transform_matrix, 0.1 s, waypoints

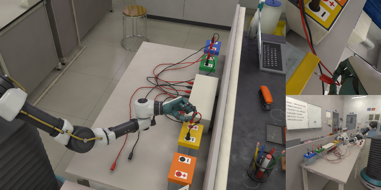R 482 -707 181, -23 -97 4, 97 -23 13, 0, tips 17 36 106, 20 54 107, 7 45 63, -10 43 56, -22 42 51. Base. Camera -303 -917 1019, 64 37 -67, 51 -86 0
matrix: 0.115 0.966 -0.232 0.482 -0.065 -0.226 -0.972 -0.707 -0.991 0.126 0.037 0.181; gripper: 0.000; thumb: 0.017 0.036 0.106; index: 0.020 0.054 0.107; middle: 0.007 0.045 0.063; ring: -0.010 0.043 0.056; little: -0.022 0.042 0.051
base: 0.000 0.000 0.000

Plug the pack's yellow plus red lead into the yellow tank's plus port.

matrix: 0.117 0.966 -0.232 0.485 -0.107 -0.220 -0.970 -0.707 -0.987 0.138 0.077 0.171; gripper: 0.001; thumb: 0.018 0.041 0.103; index: 0.020 0.051 0.105; middle: 0.007 0.044 0.063; ring: -0.010 0.042 0.056
base: -0.001 0.000 0.000
